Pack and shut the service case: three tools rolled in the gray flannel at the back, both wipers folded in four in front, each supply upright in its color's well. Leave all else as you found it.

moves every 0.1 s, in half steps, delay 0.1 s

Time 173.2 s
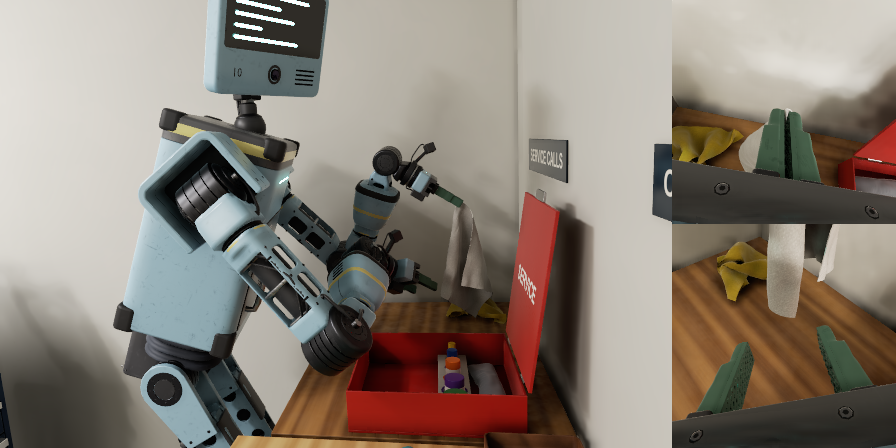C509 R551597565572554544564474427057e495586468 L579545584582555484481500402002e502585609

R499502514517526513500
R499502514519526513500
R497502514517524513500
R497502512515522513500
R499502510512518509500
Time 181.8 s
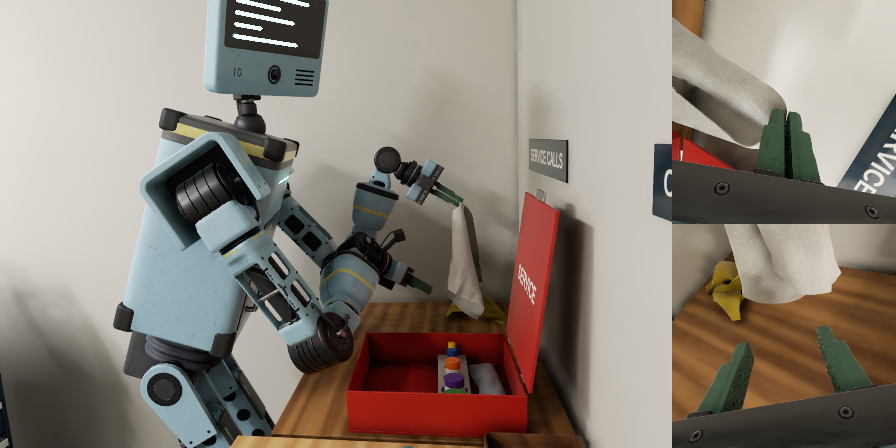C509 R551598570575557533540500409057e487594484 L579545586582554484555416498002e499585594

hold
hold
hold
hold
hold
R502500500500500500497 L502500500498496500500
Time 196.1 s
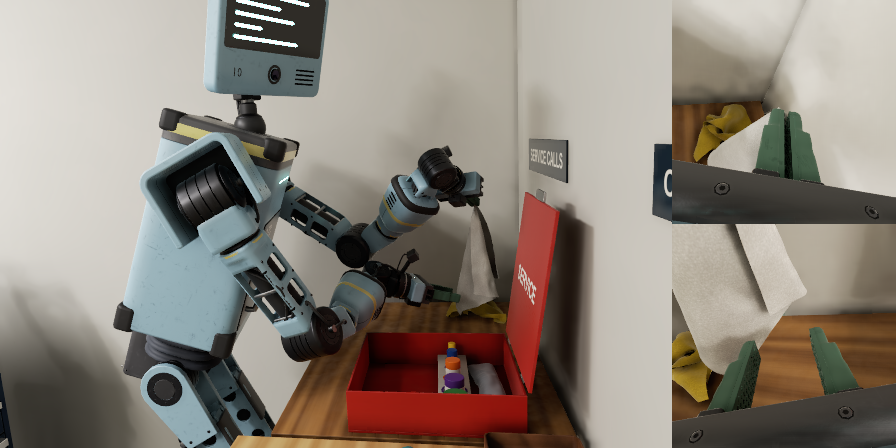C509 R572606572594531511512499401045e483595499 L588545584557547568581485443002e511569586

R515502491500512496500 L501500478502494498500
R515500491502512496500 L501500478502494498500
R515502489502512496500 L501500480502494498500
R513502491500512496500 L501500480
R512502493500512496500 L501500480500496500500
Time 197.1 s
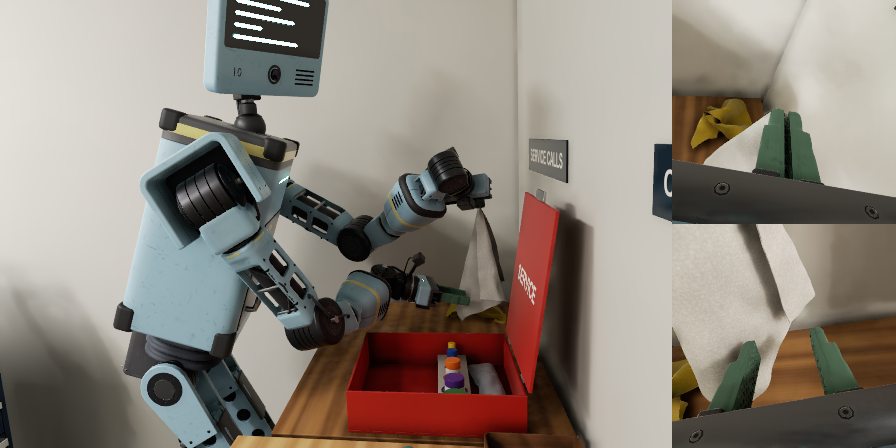C509 R578607568596526495495500400045e484592506 L589545575552544573585484449002e513563580

hold
hold
hold
hold
hold
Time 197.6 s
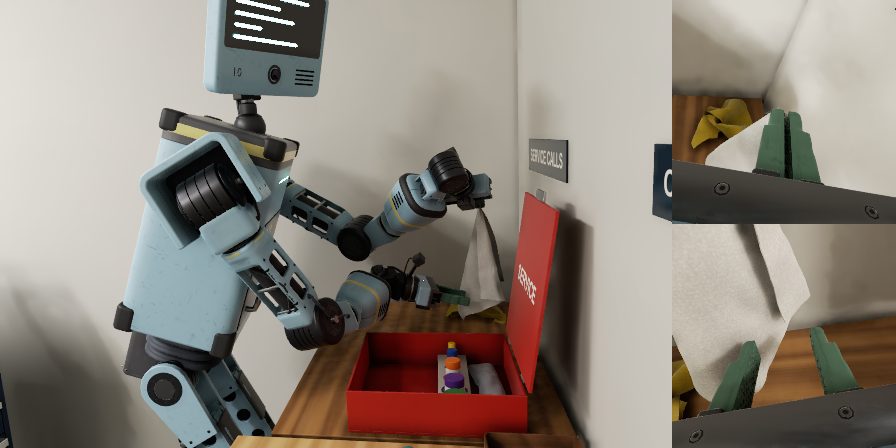C509 R578607568596526495495500400045e484592506 L589545575551544573585484450002e513563580

hold
hold
hold
hold
hold
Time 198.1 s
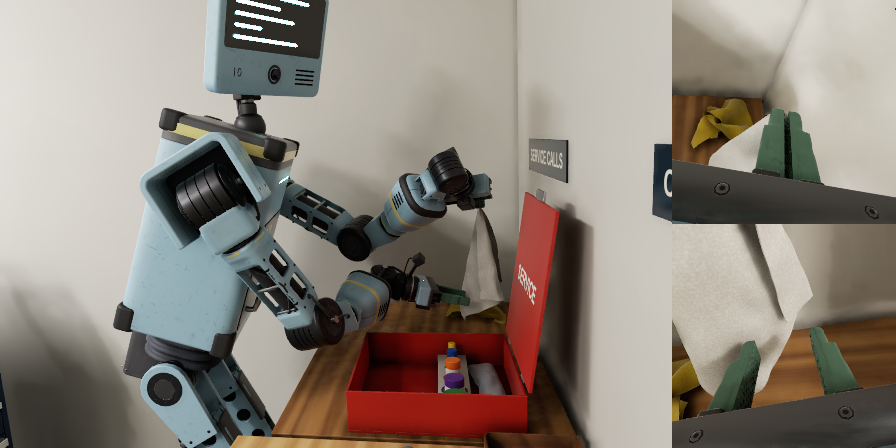C509 R578607568596526495495500400045e484592506 L589545575551544573585484450002e513563580

hold
hold
hold
hold
hold
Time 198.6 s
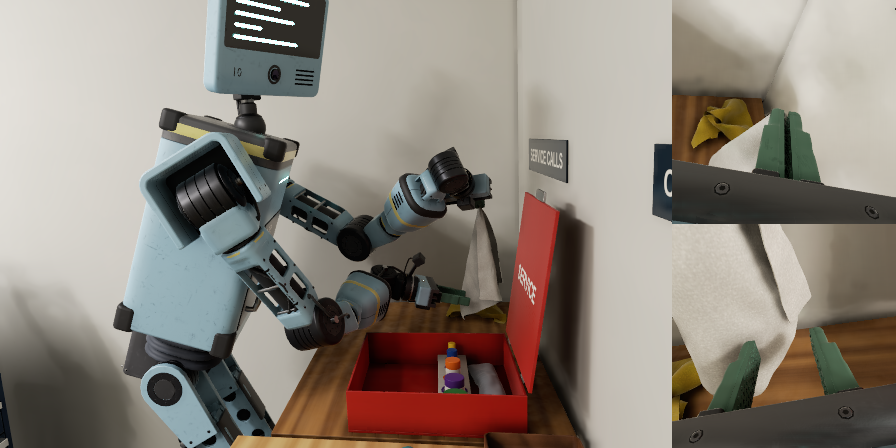C509 R578607568596526495495500400045e484592506 L588545575551544573585484450002e513563580

hold
hold
hold
hold
hold
hold
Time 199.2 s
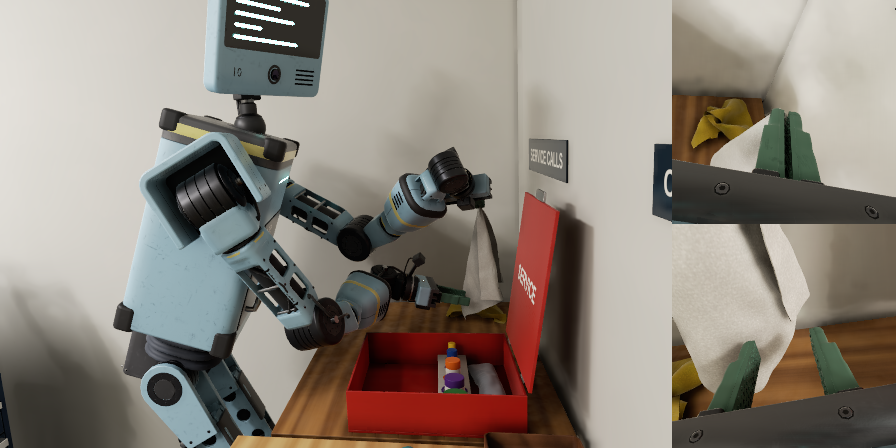C509 R578607568596526495495500400045e484592506 L589545575551544573585484450002e513563580

hold
hold
hold
R514498497500500500497e514492497
R528496494
R535494490
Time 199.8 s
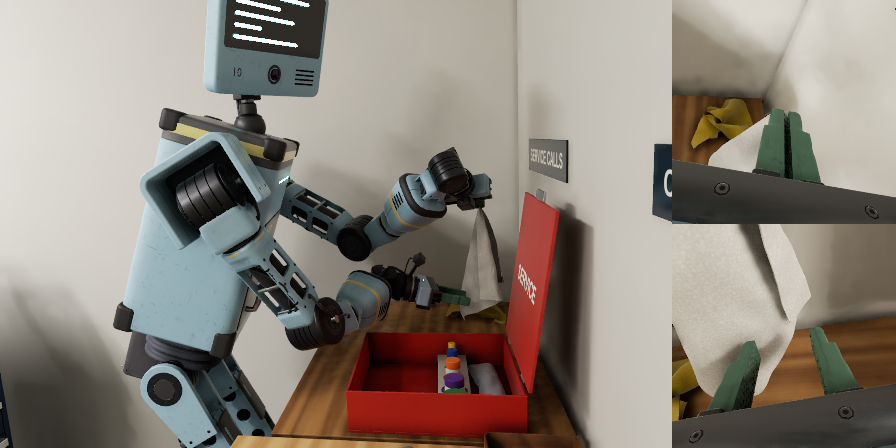C509 R578607568596526495495500400044e485592506 L588545575551544573585484450002e513563580

R533494490
R533492492
R530494494
R518498495
R506500498500500500497
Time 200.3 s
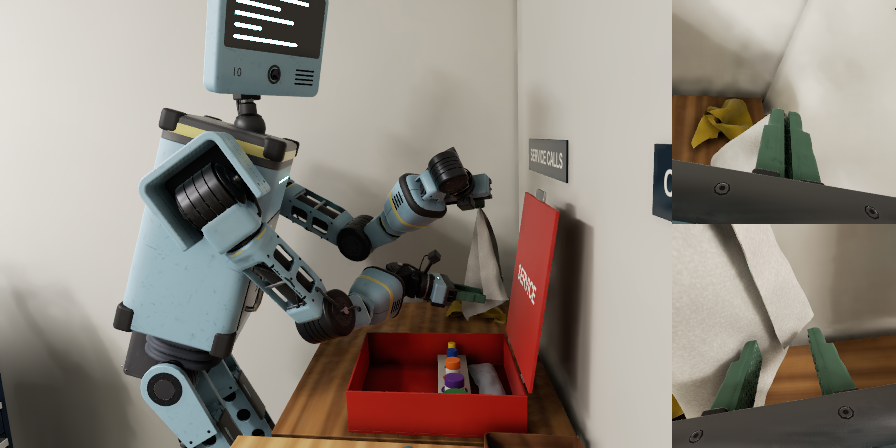C509 R587605566596526495495500400042e490588506 L588545575551544573585484450002e513563580

R500500500
hold
hold
hold
hold
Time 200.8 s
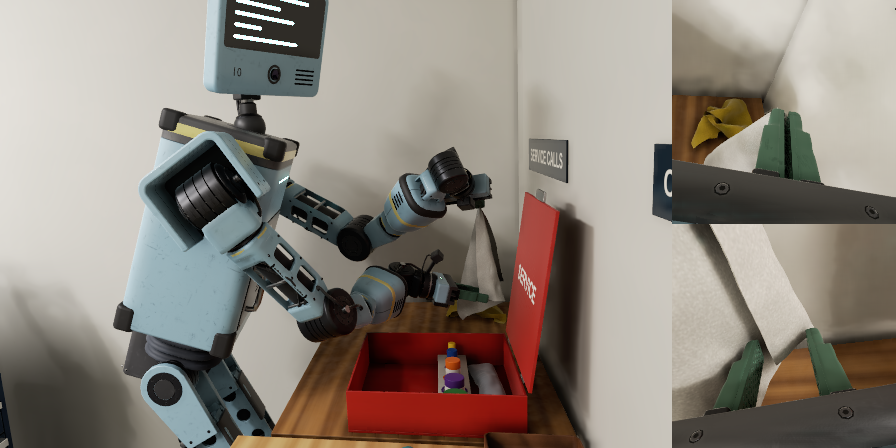C509 R588605566596526495495500400039e490588506 L588545575551544573585484450002e513563580

hold
hold
hold
hold
hold
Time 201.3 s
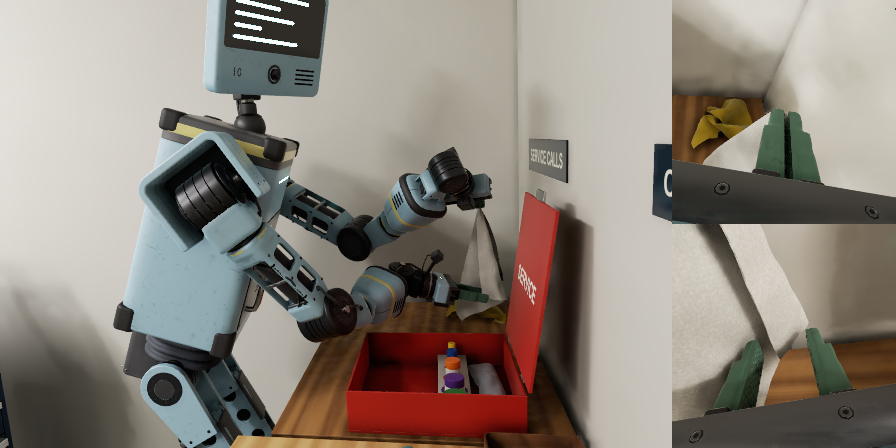C509 R588605566596526495495500400039e490588506 L589545575551544573585484450002e513563580

hold
hold
hold
hold
hold
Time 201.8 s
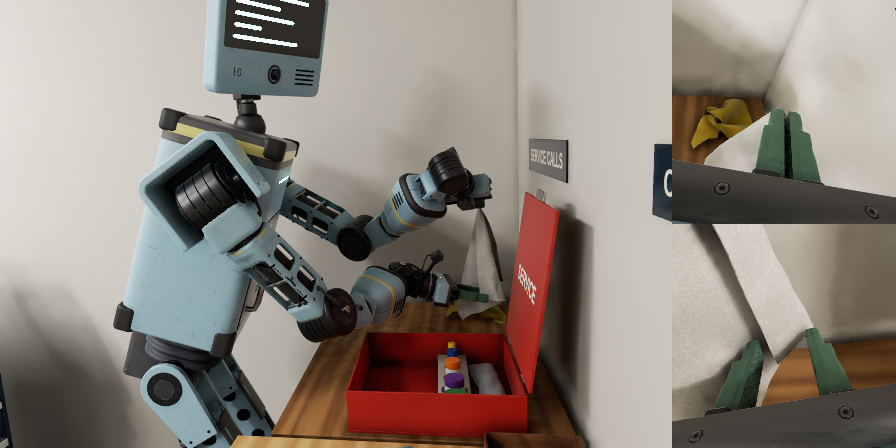C509 R588605566596526495495500400039e490588506 L589545575551544573585484450002e513563580

hold
hold
hold
hold
hold
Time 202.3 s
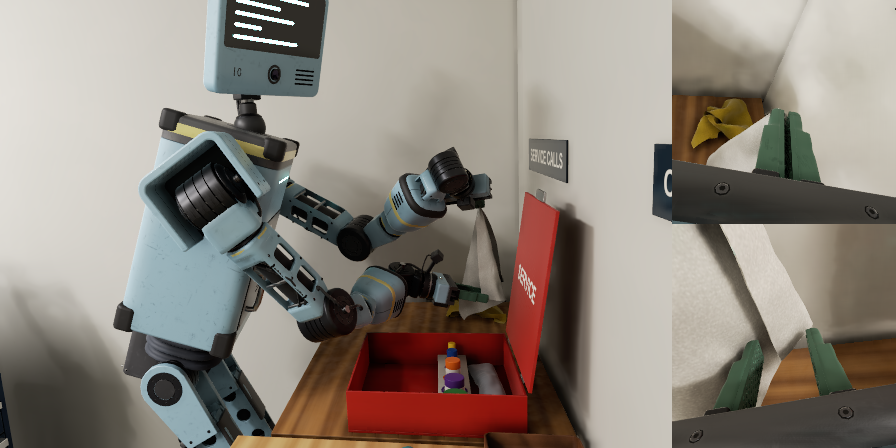C509 R588605566596526495495500400039e490588506 L589545575551544573585484450002e513563580

hold
hold
hold
hold
hold
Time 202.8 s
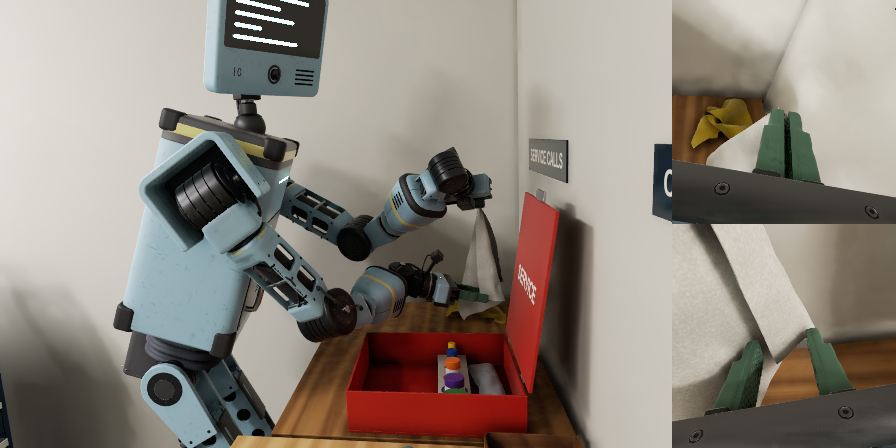C509 R588605566596526495495500400039e490588506 L589545575551544573585484450002e513563580

hold
hold
hold
hold
hold
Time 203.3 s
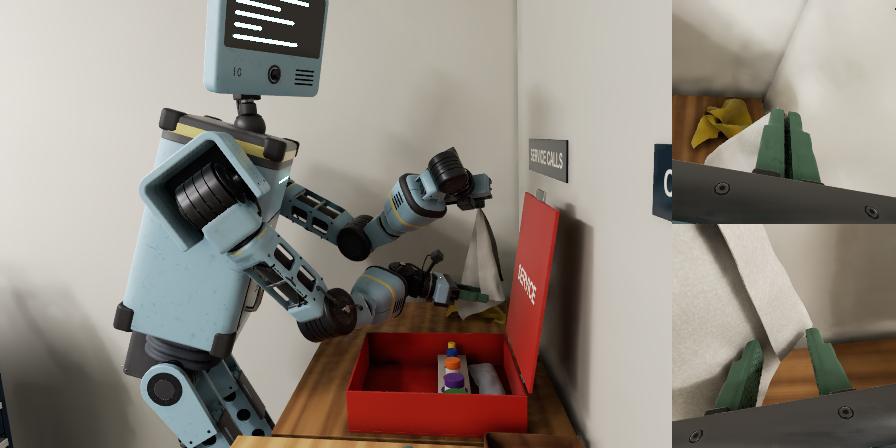C509 R588605566596526495495500400039e490588506 L589545575551544573585484450002e513563580

hold
hold
hold
R500500498500500500488
R498500496500500500474
R498500494
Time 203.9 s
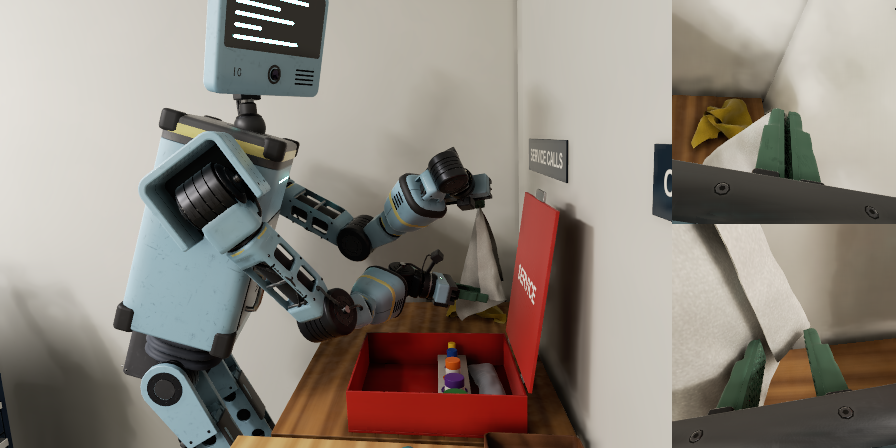C509 R588605565596526495495500400028e490588506 L589545575551544573585484450002e513563580

R498500494500500500479
R500500496
R500500498
R500500498
hold
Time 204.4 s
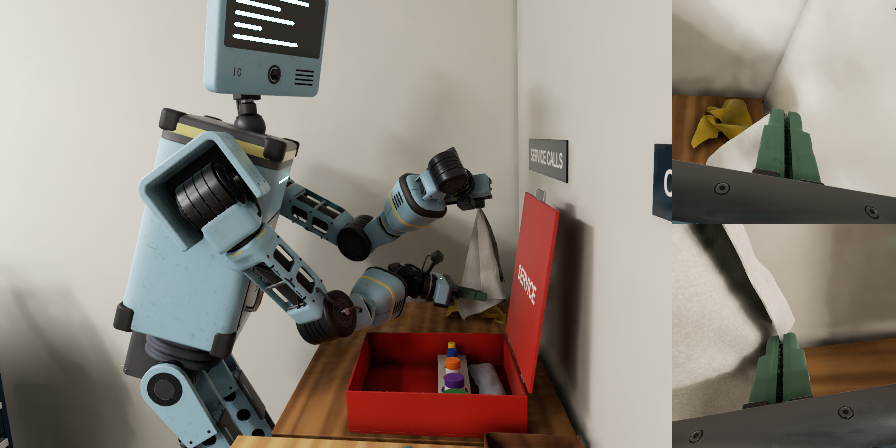C509 R588605564596526495495500400002e490589505 L589545575551544573585484450002e513563580

hold
hold
hold
hold
hold
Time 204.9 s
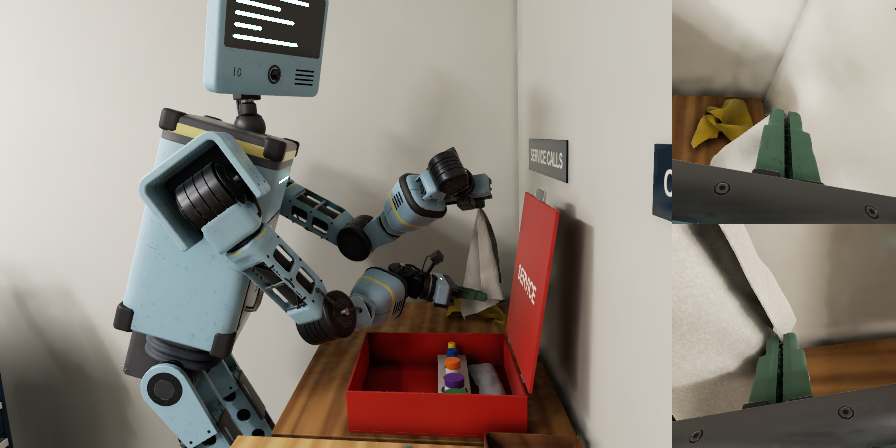C509 R588605564596526495495500400002e490589505 L589545575551544573585484450002e513563580

hold
hold
hold
hold
hold
